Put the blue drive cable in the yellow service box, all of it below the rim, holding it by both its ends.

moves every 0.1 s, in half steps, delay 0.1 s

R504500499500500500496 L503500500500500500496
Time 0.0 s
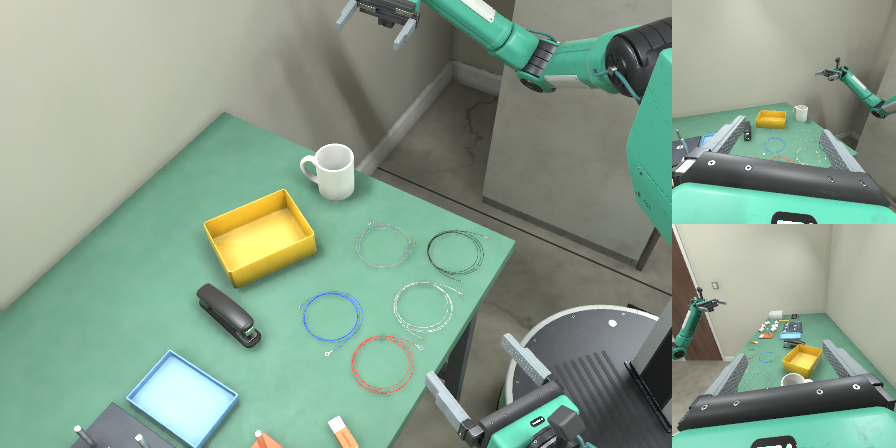C551 R503690515456508411410491544110e603741553 L530691348449507586586515550110e618758309

R500506489501500499500 L500506503499498499500
R494514475504502499490 L491516508497494497492
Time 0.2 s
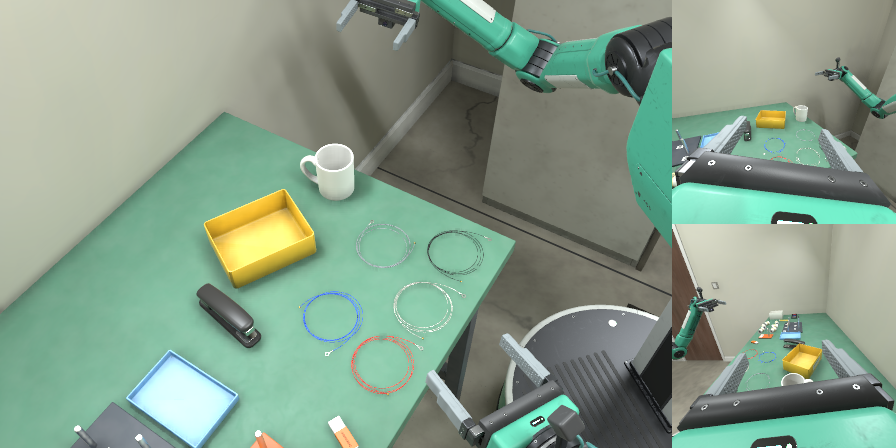C551 R502691514456508411410491544106e603741553 L530692348449508585585515550106e618758309

R489528452509502494500 L482530518494486494500
R480542429511504492491 L470542527492480491491
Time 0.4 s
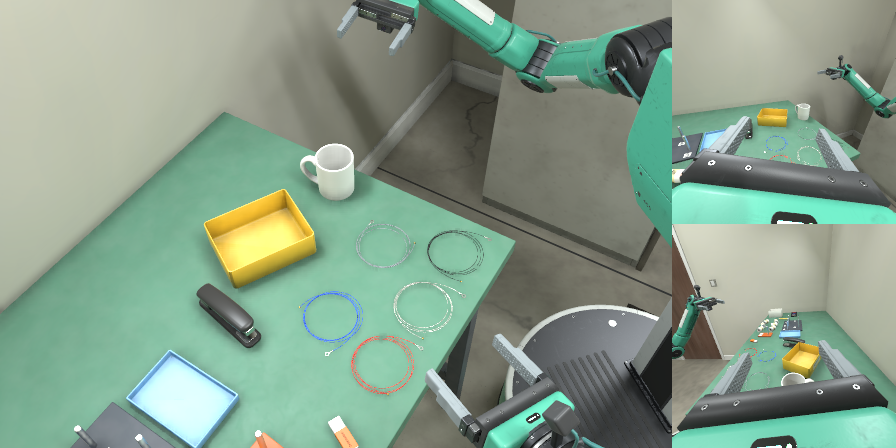C551 R501694510455512411411491544098e604740553 L528695350445511583583514554098e619759310

R475550415516506490500 L463550534492476489500
R473554411516506490491 L462554535490474487491e497514528
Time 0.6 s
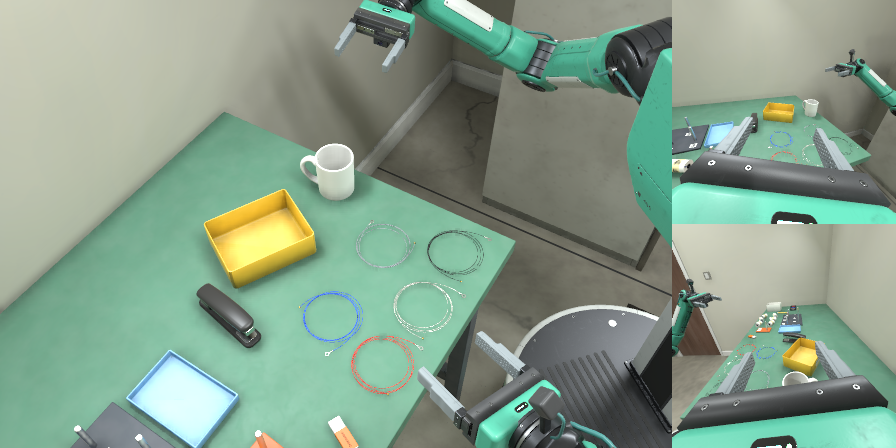C551 R498699501454518413411492545089e603740553 L524700354438516577579512560089e620760312

R472556407516506490500 L460556537490474487500
R472556409516506490492 L462554535492474486492
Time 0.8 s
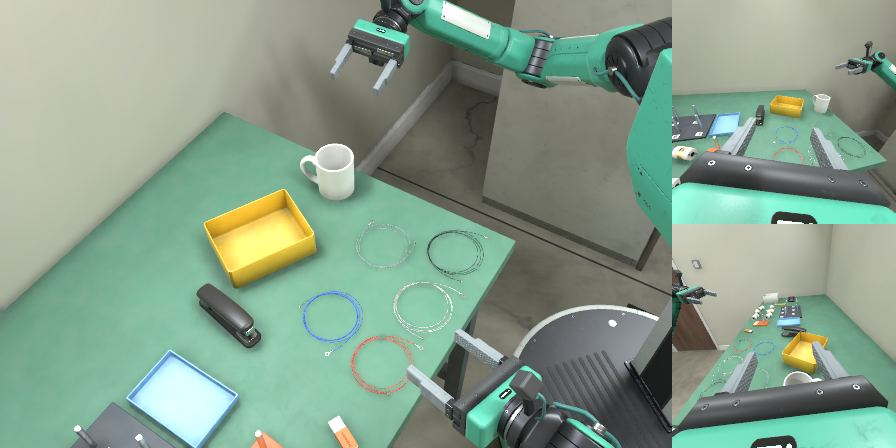C551 R495704493453523415412493546080e602739554 L520704357434521572575511566080e620761314

R473556408517506489500 L460556537492472486500
R475554409516506487491 L462556535492474486491
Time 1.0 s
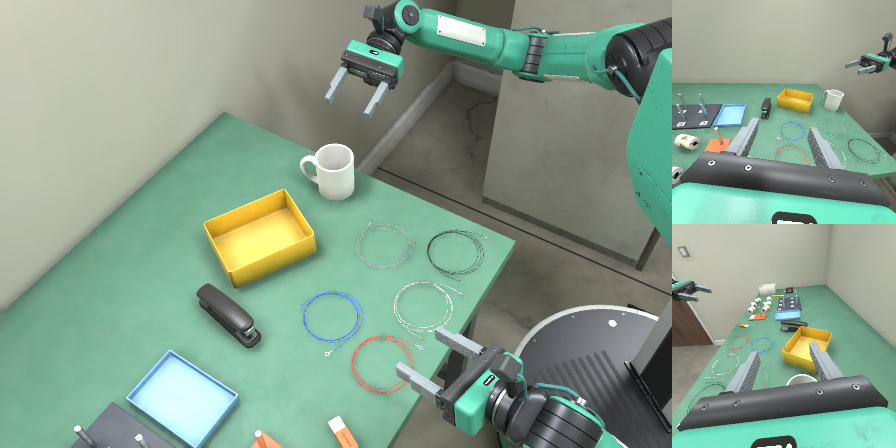C551 R491712481453532418412494548072e597734556 L514712362427528562566509574072e619763319

R473554408514506489500 L462556535493474484500e480512551
R473556408516506490491e425486479 L460556534493472484491e477512559
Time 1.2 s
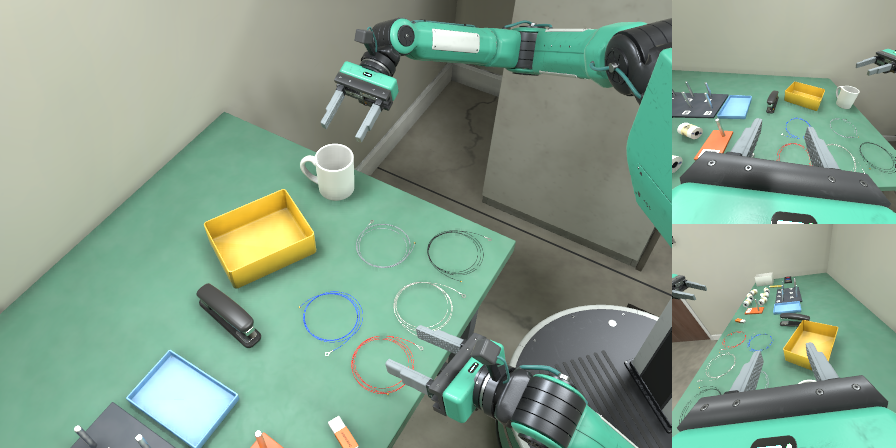C551 R489716473453537420413495549063e595732556 L511716365424532556561509578063e619764321

R473556408517506489500e420502462 L459556535494472486500
R473554408516508487491e417518445 L459556535496474484492
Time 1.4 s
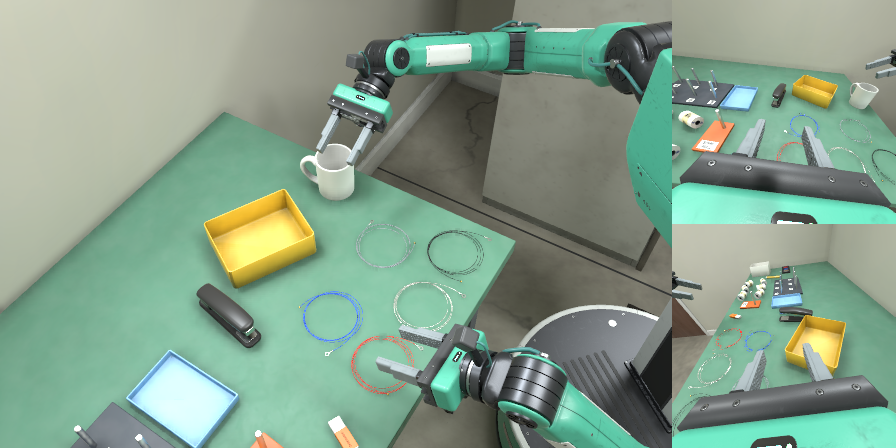C551 R485724461453545424414496551054e584731553 L505724370420539545551507586054e616766331

R473554408514508489500 L462554535496474484500
R473554408514506489493 L463554534496472484492
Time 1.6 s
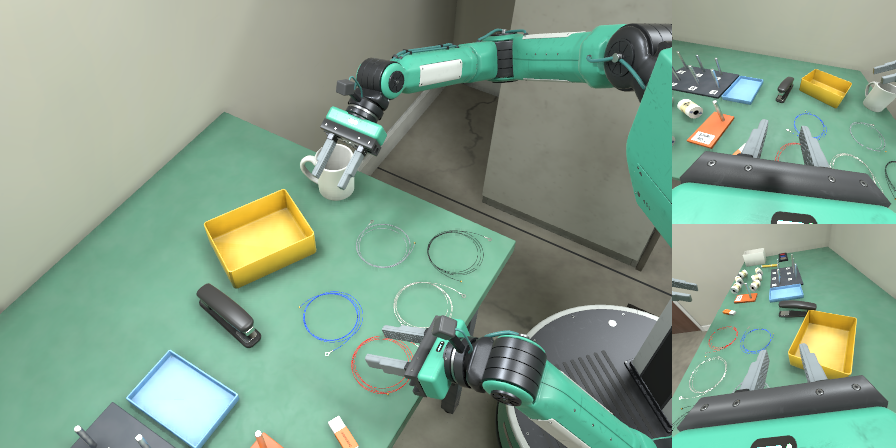C551 R481730451453551428415497553045e577733547 L500730374418545536543505590046e614767338

R475552412514506489500 L465550532499474484500e469486517
R476548416514506489500 L466546534499476484500e448448408
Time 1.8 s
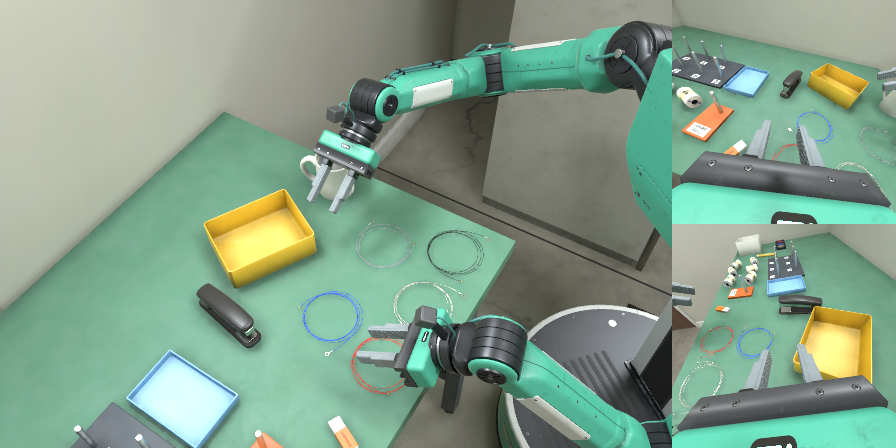C551 R478736442454556432416498555038e569737539 L496736378418550528534503594038e611766341

R478548421513506490495e445536405 L467546530499478487495e420396331
R478552418513506490500e457556380 L467556521500476486500e406364343
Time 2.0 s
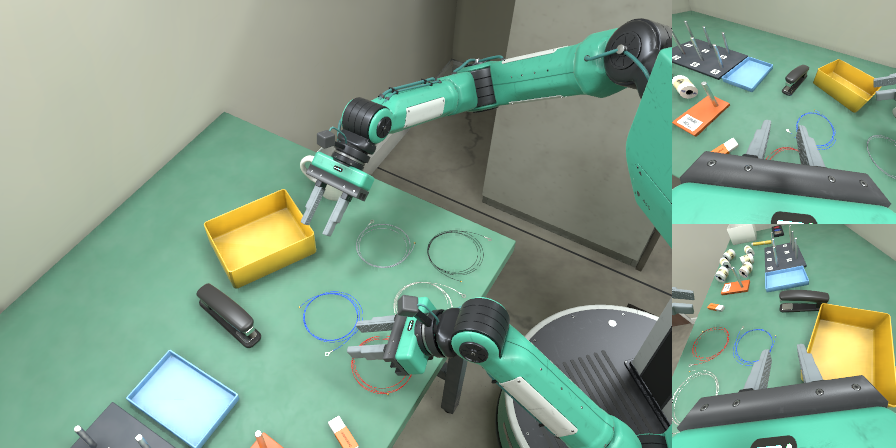C551 R475741433455561435418498557033e564740530 L492740383418554520526503597033e603756323

R478558418513506490500e468566360 L466562520501476484500e408372411
R478560418513506487500e478564347 L466562523500476483500e415400471
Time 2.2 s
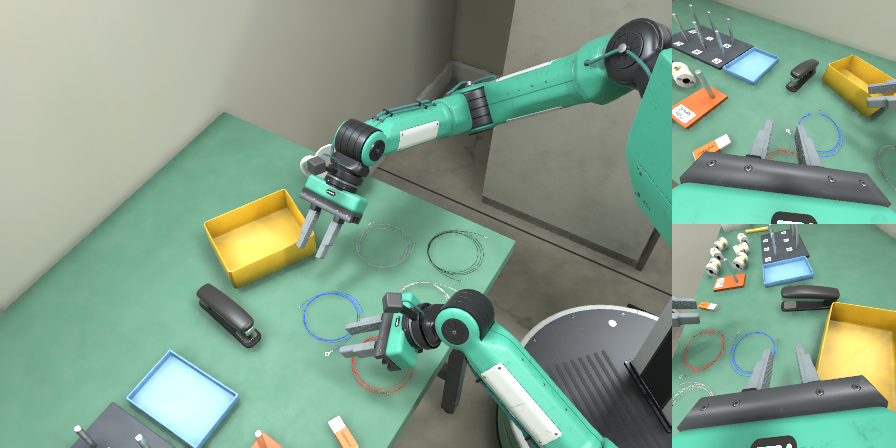C551 R472747425456566439419499558033e561747516 L488747385420558513517502599033e593743313

R479558425511506489500e486552353 L469556523501478484500e433436512
R486544443510504493500e495534381 L479542518503484489500e456466527
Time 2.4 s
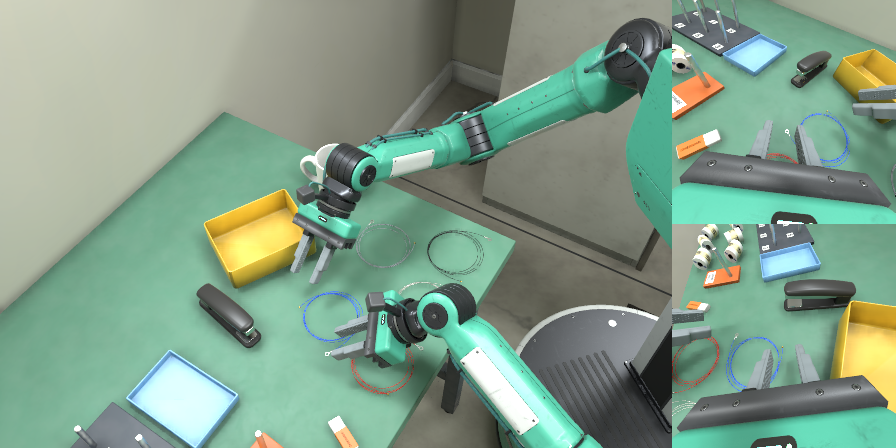C551 R469754416458571443420500560033e560753501 L484754388422563506508501600033e586736313

R493528462507504496500e497518415 L487528513501490493500e473484527
R499512482e497506455 L496512507500494497500e486492517
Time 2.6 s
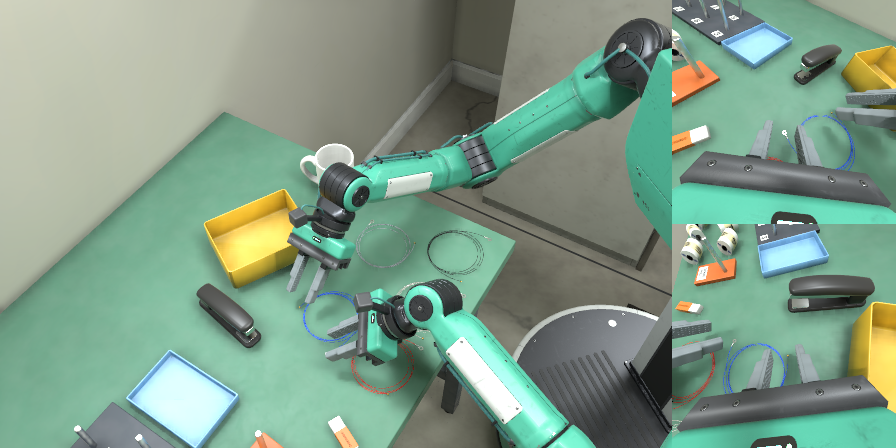C551 R468757412459573446421500561033e560756492 L482757389424565503504500600033e584734316

R501504496 Le494498508
hold
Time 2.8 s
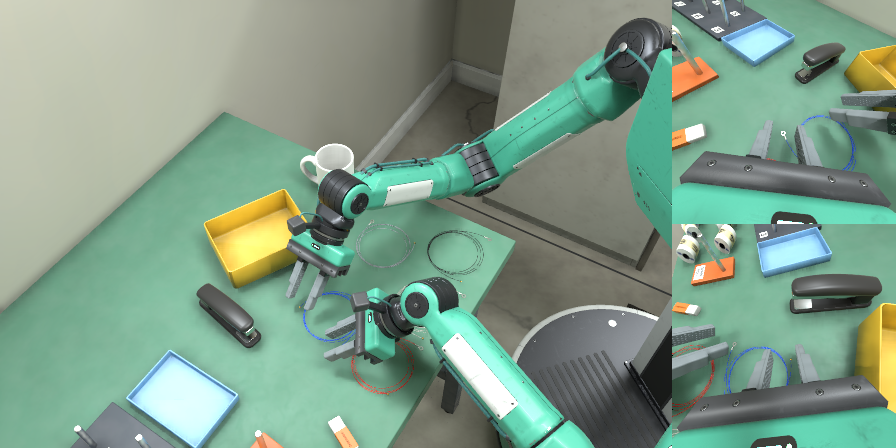C551 R468757411458573446421500561033e561756491 L482757389424565502502500600033e583734316

hold
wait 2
L506500500
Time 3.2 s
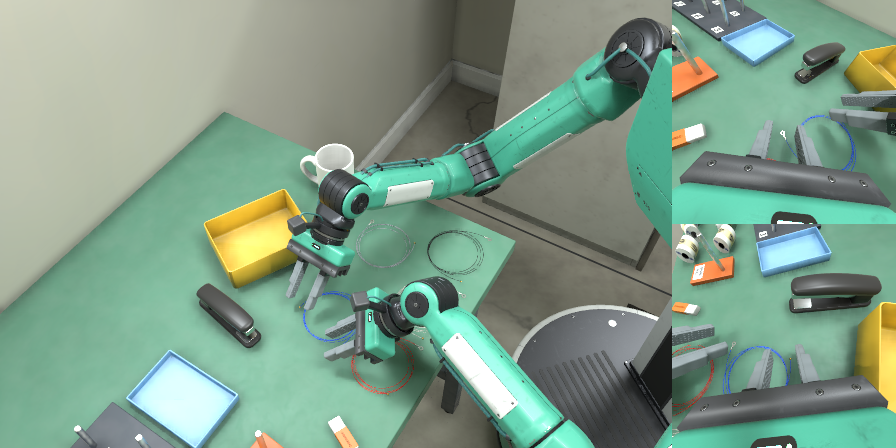C551 R468757411458573446421500561033e561756491 L482757389424565502503500600033e583734316

hold
hold
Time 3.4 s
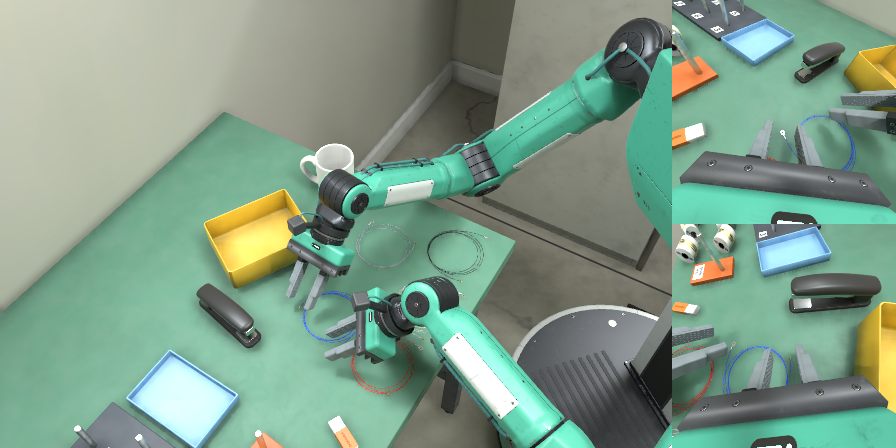C551 R468757411458573446421500561033e561756491 L483757389424565502503500600033e583734316

R503500500500500500489 L503502500501500499489
R500508503501502499500e497502483 L500510503500500497500
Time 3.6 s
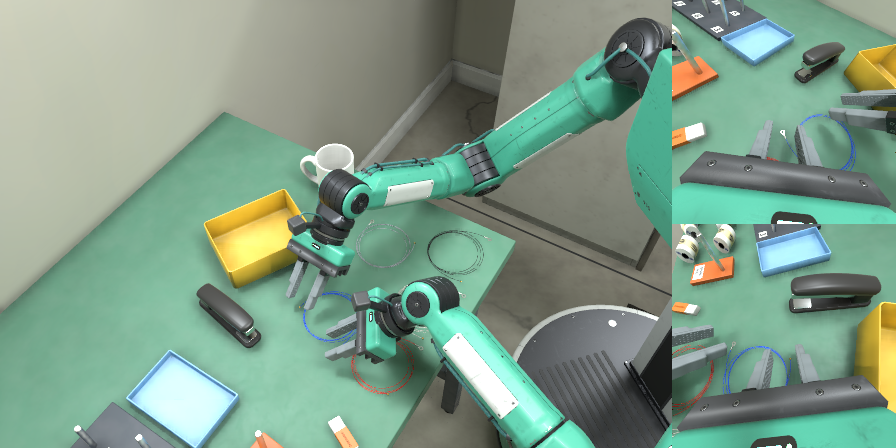C551 R468757411458573446421500561032e561756491 L483758389425566502503500600023e583734316

R496518504501504499482e504508476 L497520506500502497491
R496526504501504499500e507510473 L496526507500502497500
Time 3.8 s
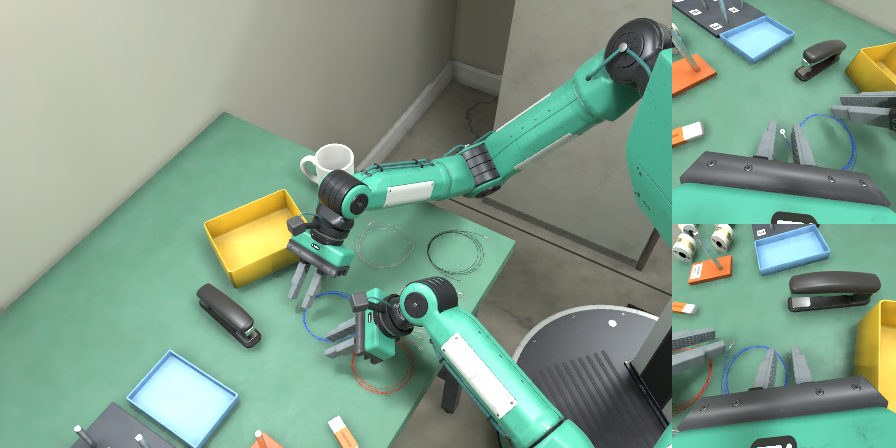C551 R467759412458574447422500562014e562758489 L482760390425566503503500600014e583734317

R497526503500504500500e510510473 L496528504500500497500
R500520503e509508475 L500522503500500497500
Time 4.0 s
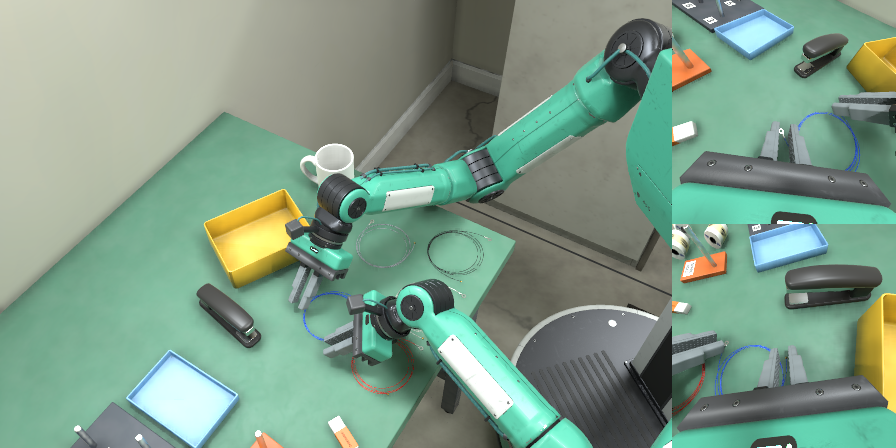C551 R467762412457574448423500564014e564759487 L481763391426567503504500600014e583735318

R501514501e506506475 L503514500
Re499502482 L503506500
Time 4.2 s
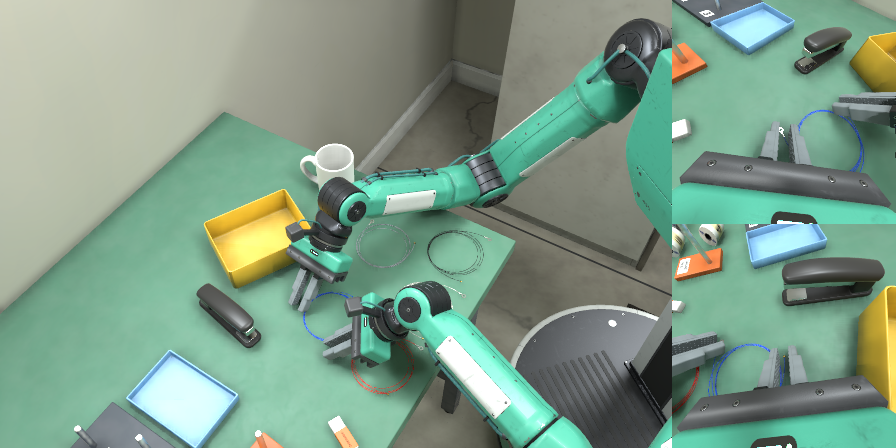C551 R467763413457573447423500564014e565760485 L481764391427568503504500600014e583735319

hold
hold
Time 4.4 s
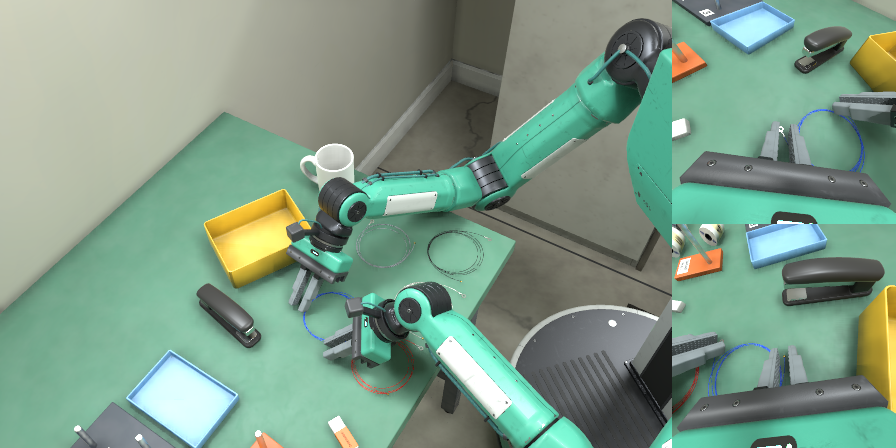C551 R467763413457573447423500564014e565761485 L481764391426568503503500600014e583735319

hold
R501506499503500500486 L501502499500500500486
hold
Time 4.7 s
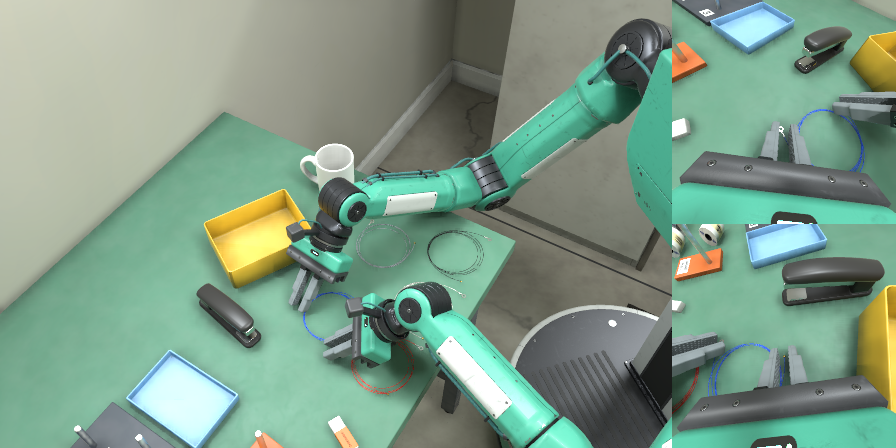C551 R467763413457573448423500564012e565761484 L481764391426568503503500600014e583736319

hold
R503506500
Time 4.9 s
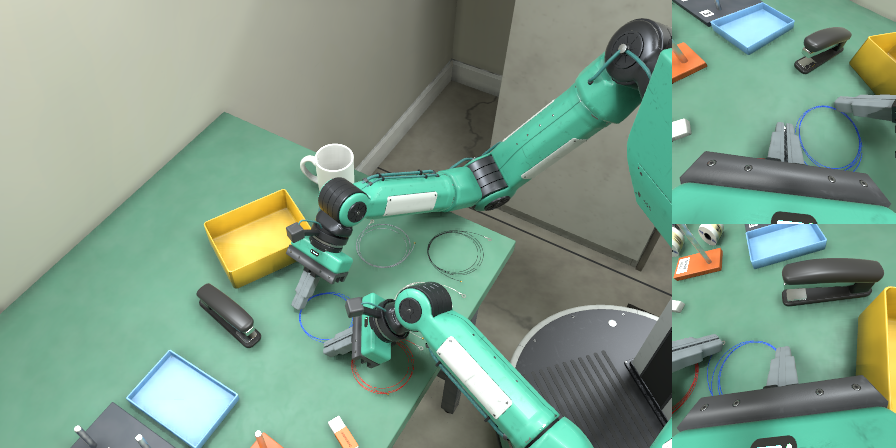C551 R467763413457574448423500564000e565760484 L481764391426568503504500600001e583735319

R503500500e496498484 L501496499
R501486499e494498469 L501484499500502500500
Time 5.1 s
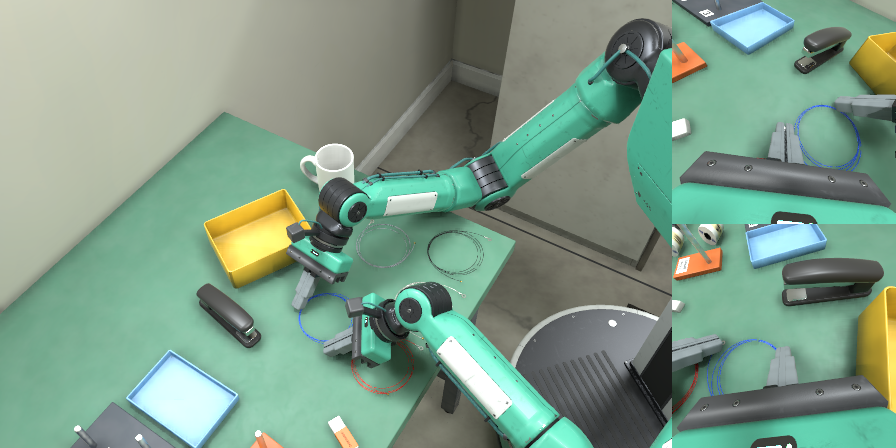C551 R467763413457574448423500564000e565761484 L481764391426568503504500600001e583735319

R503466497500498500500e492496452 L501464501500506500500
R503446497500496500500e486490446 L504446501500508500500
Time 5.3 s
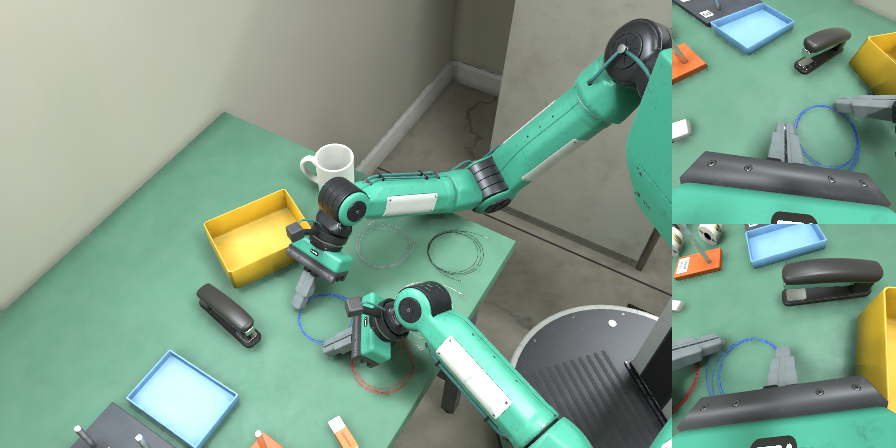C551 R466761413457574448423500564000e565761480 L481762391426568504505500600001e583734318

R504444499500494500500e478484460 L503442500500508500500
R503500500500500500500 L503500500500500500500
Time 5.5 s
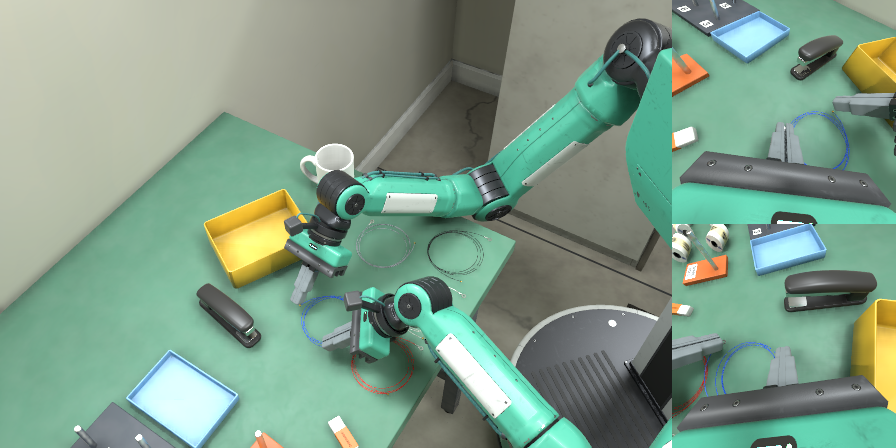C551 R467757413458574447422500563000e565761477 L481756391427568506508500600001e581731316

hold
hold
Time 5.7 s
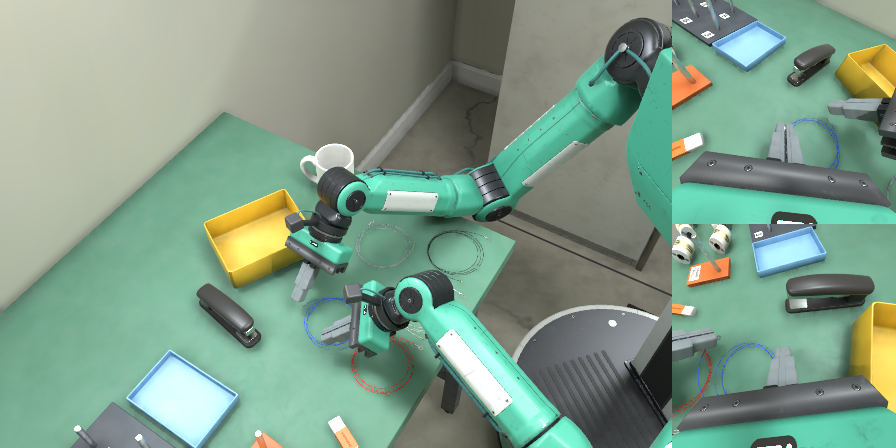C551 R467757413458574448422500563000e565761477 L481757391427568505507500600001e582732317

R503498500 L503496500
hold
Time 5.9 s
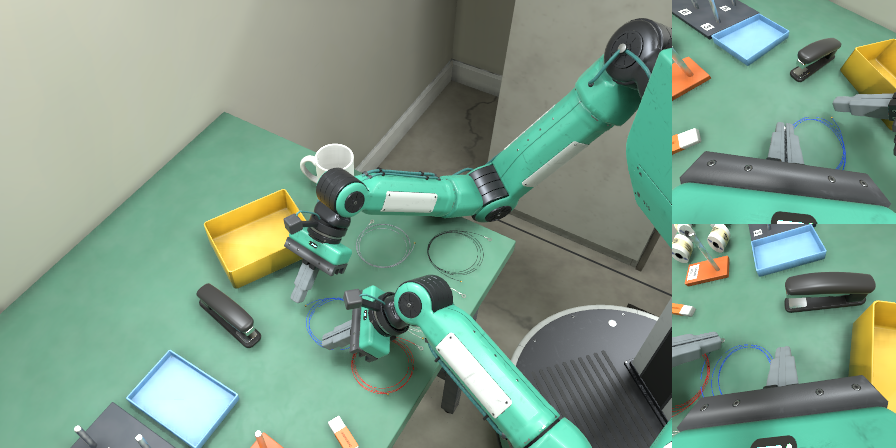C551 R467757413458574448422500563000e565761477 L481757391427568505507500600001e582732317

hold
R503498500 L503502500
R503492500e493488493 Le500496506
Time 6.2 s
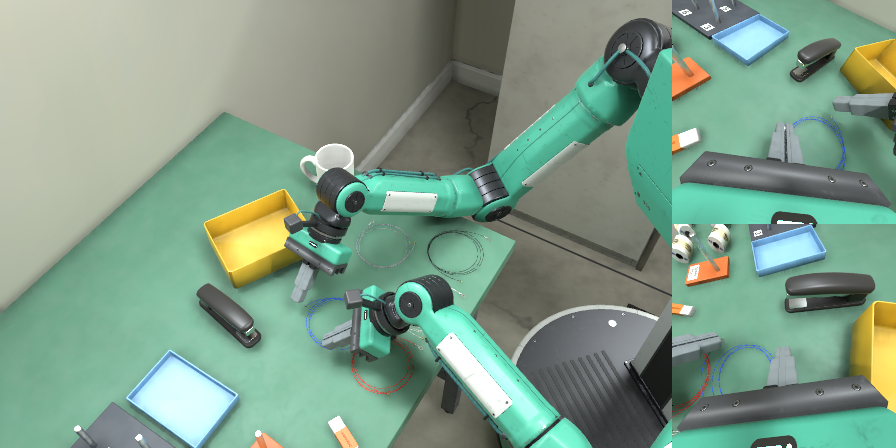C551 R467757413458574448422500563000e565761477 L481757391427568505507500600001e582732317

R503484500e493478493 Le501490507
R501476499e492472494 Le503486508
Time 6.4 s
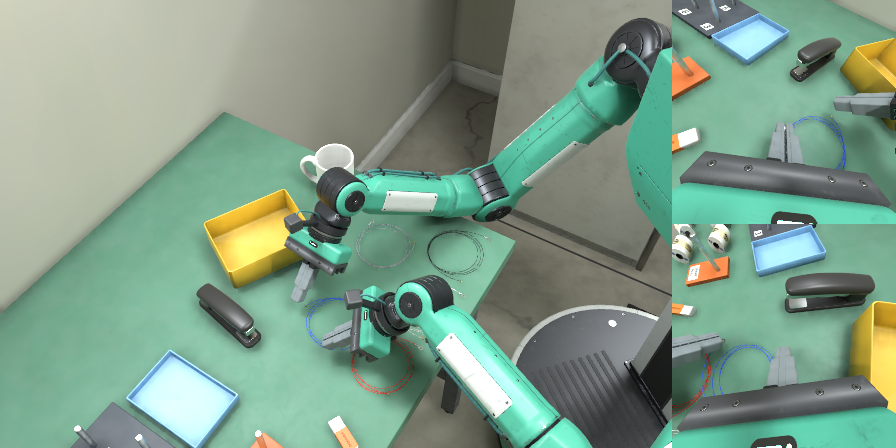C551 R467756413458574448422500563000e565759477 L481757391427568505507500600001e582731317

R503472500e492466494 L503502500e503482508
R501466501e493462496 Le504478510
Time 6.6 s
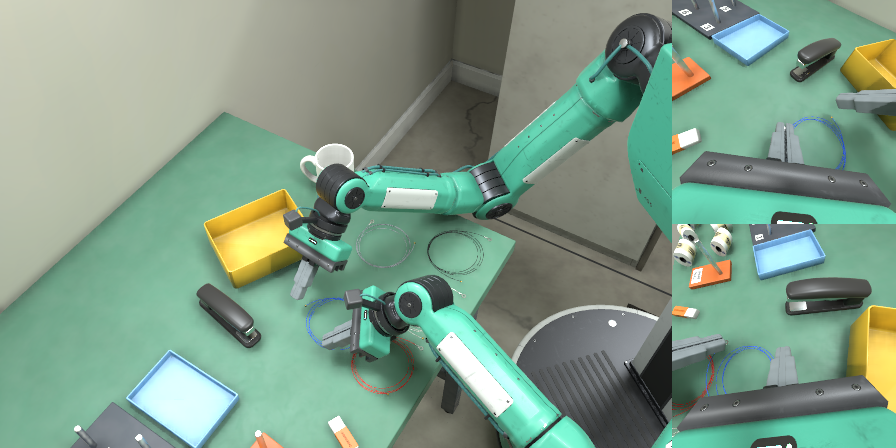C551 R467753413458574448422500563000e565756477 L481757391427568505507500600001e583730317

R503464500e494456494 Le506476511
R503462500e493456493 Le506474511
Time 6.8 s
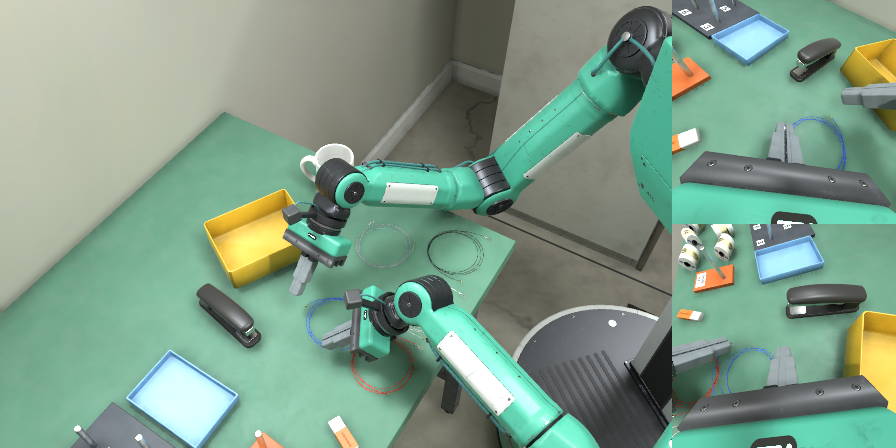C551 R467749413458574448422500563000e565752477 L481758391427568505507500600001e584727318

R503462500e492456494 Le500464506
R503460500e492456494 Le493454501
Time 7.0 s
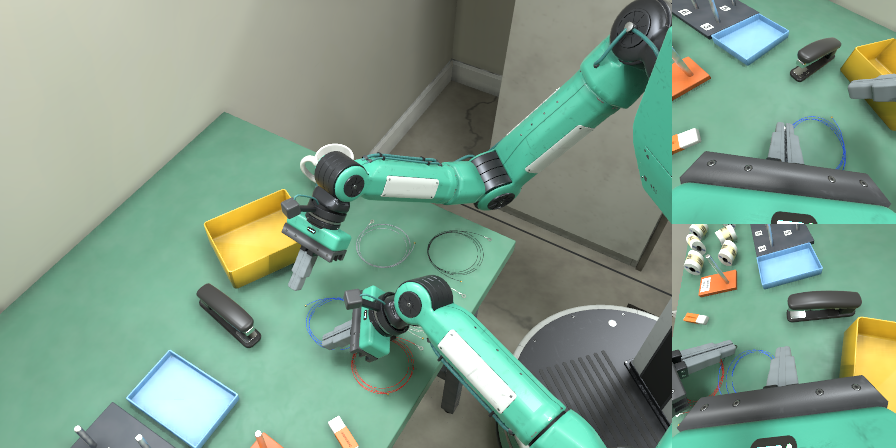C551 R467745413458574448422500563000e565748477 L481757391427568505507500600001e585724318

R501462499e492456494 Le490450499
R501466499e492460494 Le490454501
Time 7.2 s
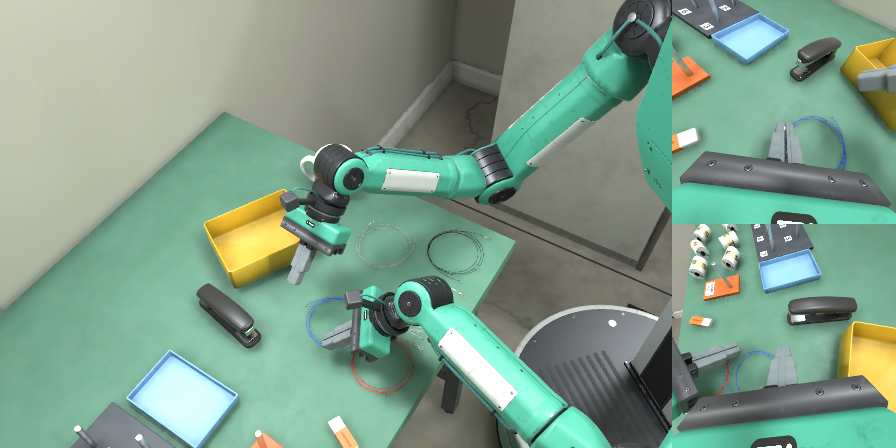C551 R467741413458574448422500563000e565744477 L481758391427568505507500600001e584718317

R503472500e492466494 L501498499e489460503
R503478500e492472494 L503498500e490468504
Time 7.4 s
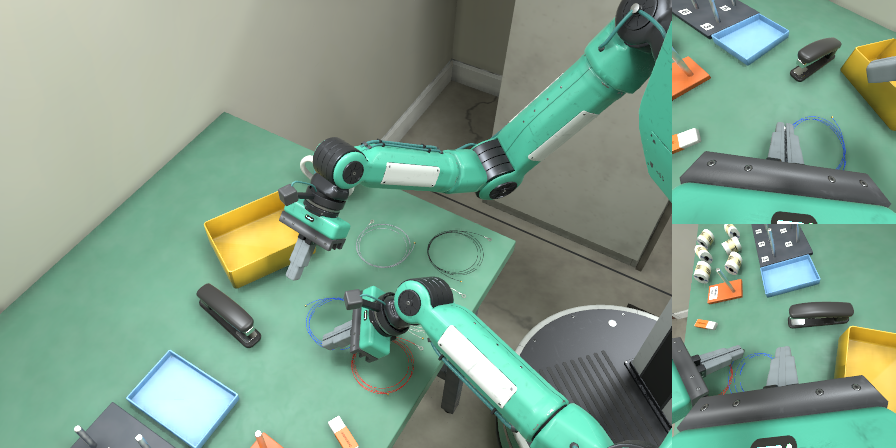C551 R467737413458574448422500563000e565740477 L481758391427568505507500600001e583714317

R503486500e492480494 Le491478506
R503492500e492486494
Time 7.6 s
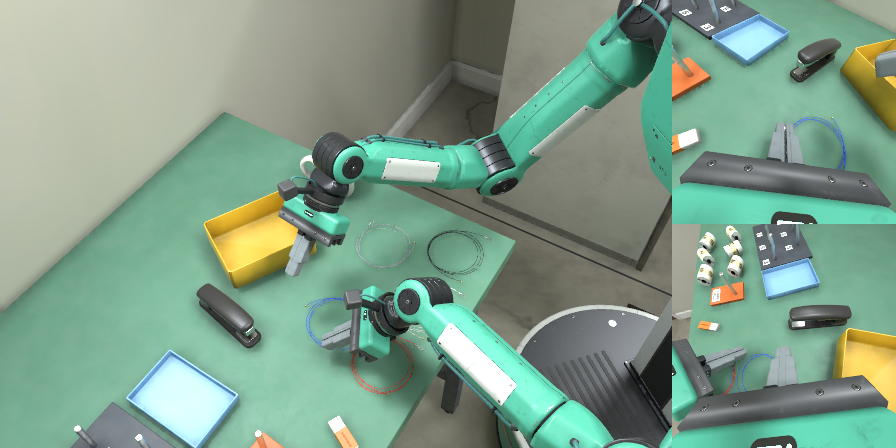C551 R467735413458574448422500563000e565739477 L481758391427568505507500600001e583711317

hold
L503498500
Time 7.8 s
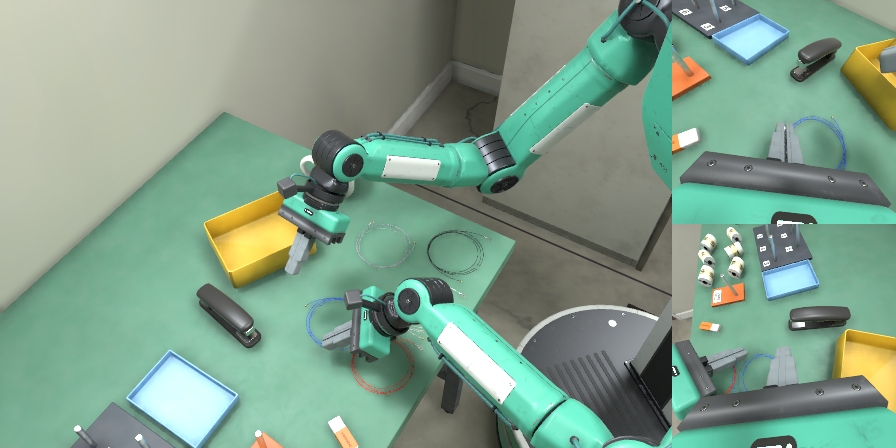C551 R467735413458574448422500563000e565738477 L481757391427568505507500600001e583711317

hold
hold
R503512500499504501510e507506476
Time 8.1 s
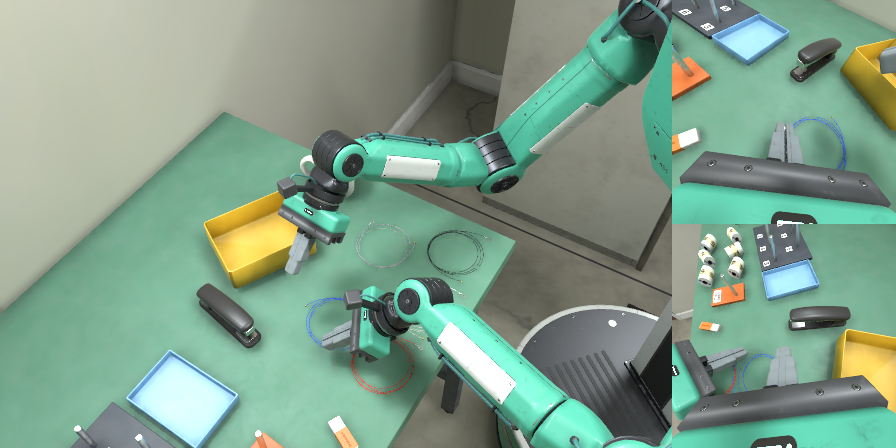C551 R467735413458574448422500563000e565738477 L481757391427568505507500600001e583711317

R504530501499512501513e528518455
R510552499497520503500e551528435
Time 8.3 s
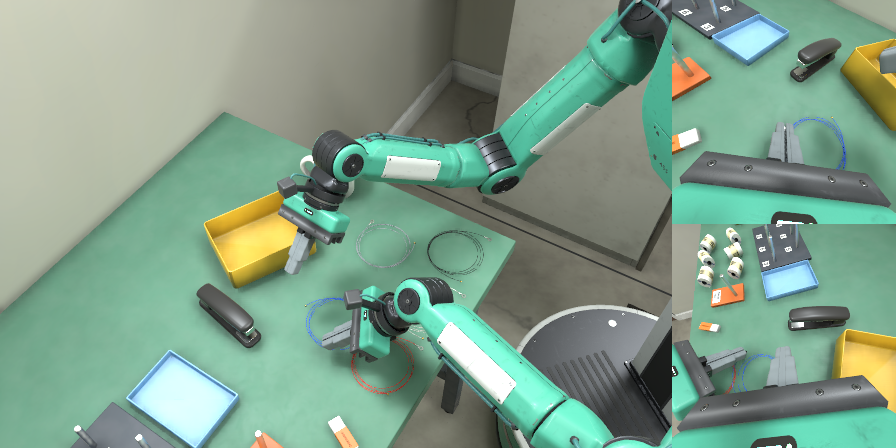C551 R467737413456573448424500565013e569741473 L481757391427568505507500600001e583711317

R511566500496526504509e568530424
R513578501497528506500e575526417
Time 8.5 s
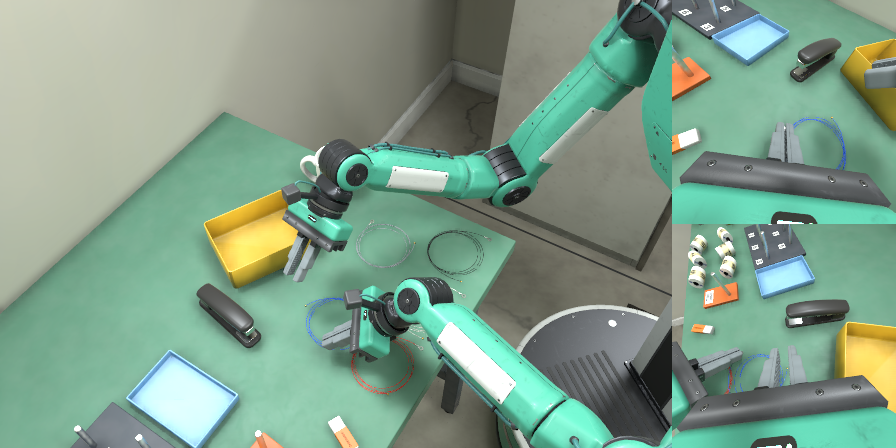C551 R467743413451572451429500571021e577745466 L481757391427568505507500600001e583711317

R511578503499528504504e567518431
R510562501499524504500
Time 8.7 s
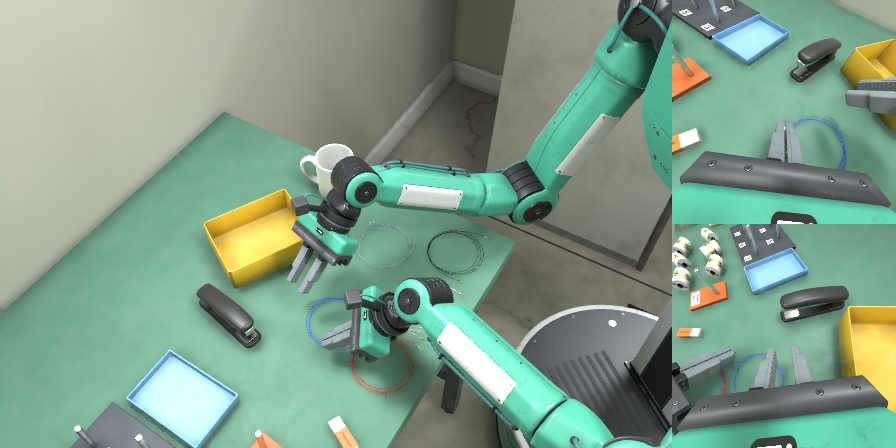C551 R468751413445571455437500578026e586747458 L481757391427568505507500600001e583711317

R507542501500516503500
R504520501499508501500
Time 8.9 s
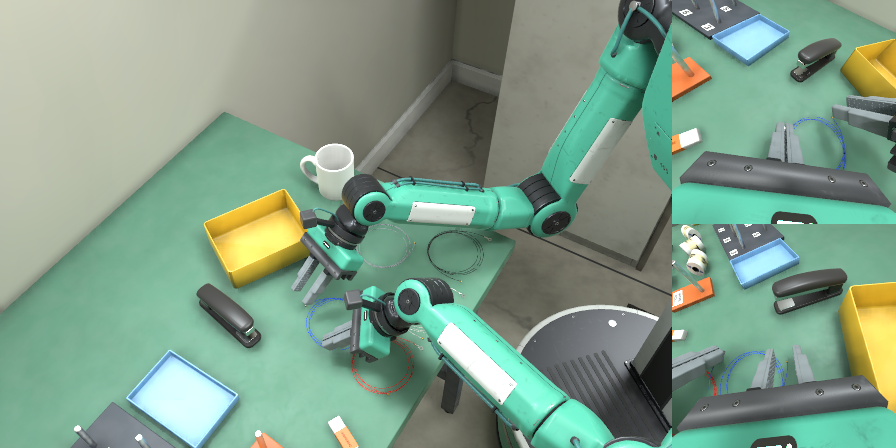C551 R469757414441570459443500582026e590748456 L481757391427568505507500600001e583711317

hold
hold
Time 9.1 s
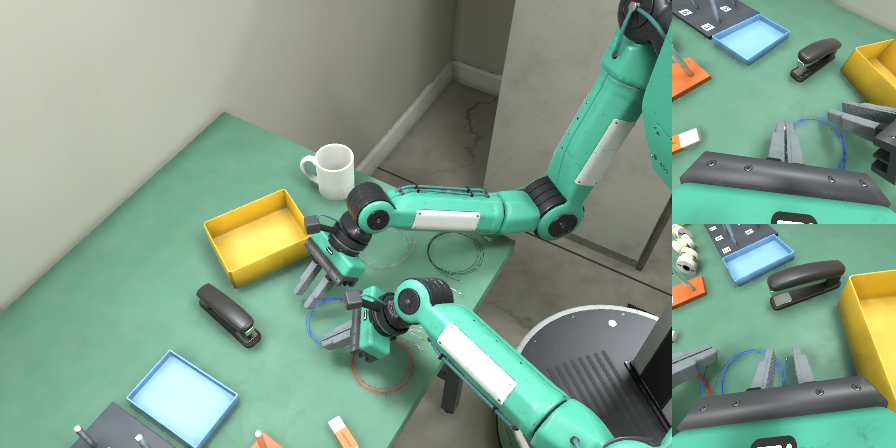C551 R469759414440569460445500584026e590749456 L481757391427568505507500600001e583711317

hold
R499514501501504501488
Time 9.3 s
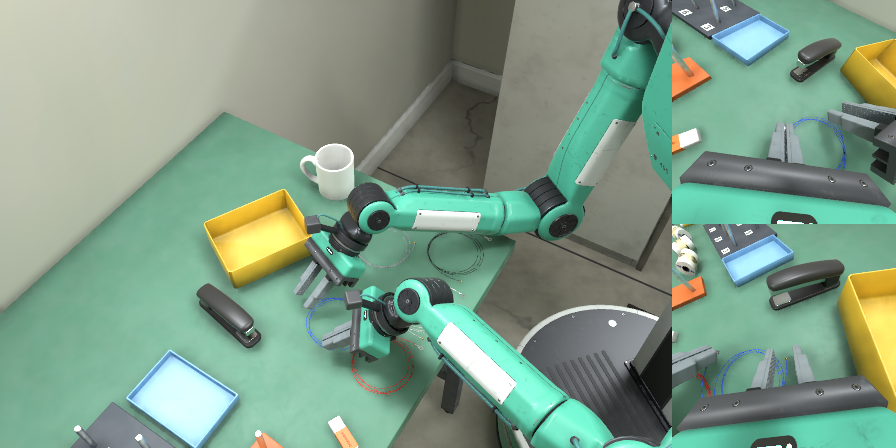C551 R469759414440569460445500584026e590749456 L481757391427568505507500600001e583711317

R496526501501506501500
R499526501500506500500
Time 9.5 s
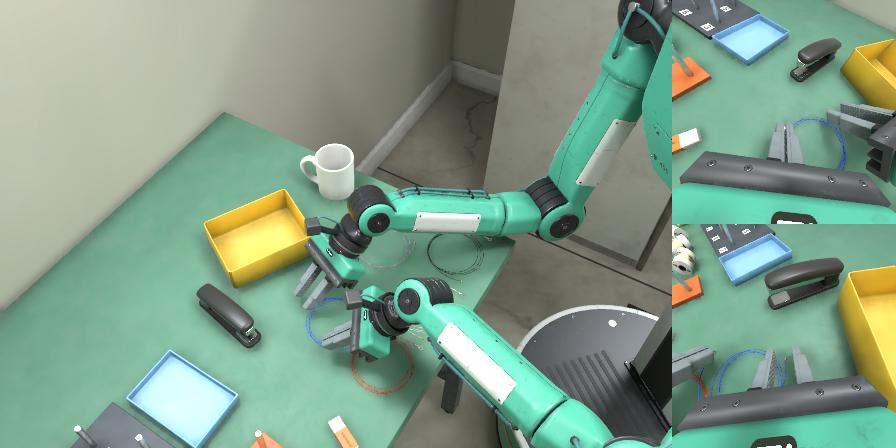C551 R468762414439569462447499585014e591749455 L481757391427568505507500600001e583711317

R500518500
R501510501500500500500
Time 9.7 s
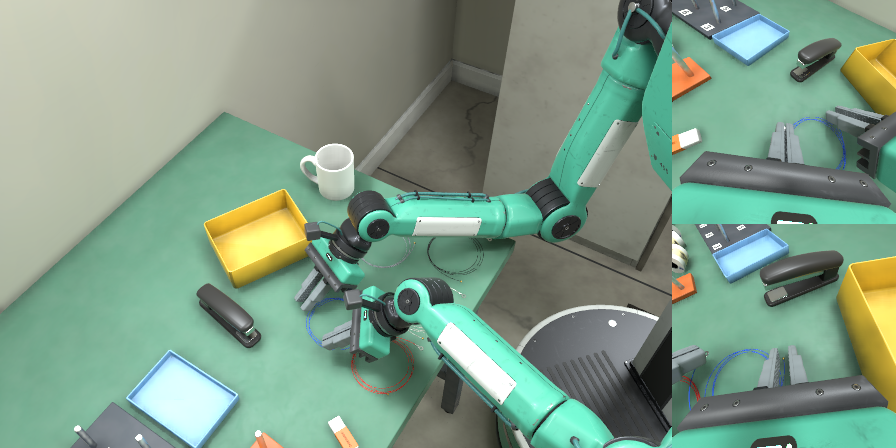C551 R468763414438569463448500586014e592749455 L481757391427568505507500600001e583711317

hold
hold
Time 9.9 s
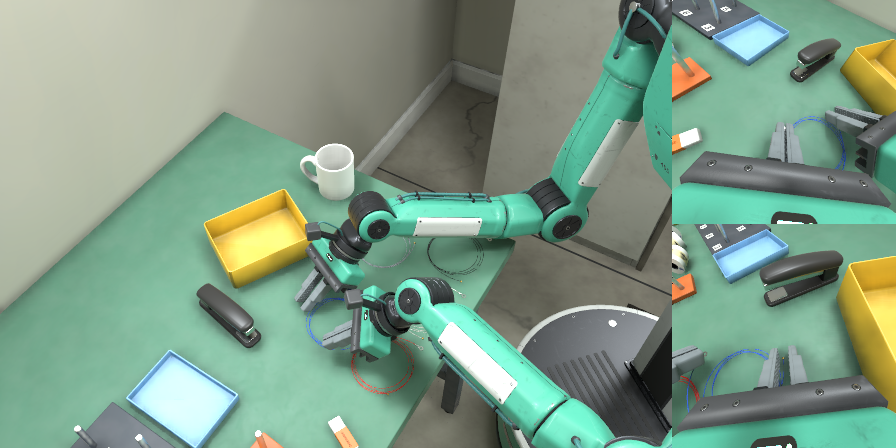C551 R468763414438569462448500585014e592749455 L481757391427568505507500600001e583711317

R501508501501500499486
hold
R501508501
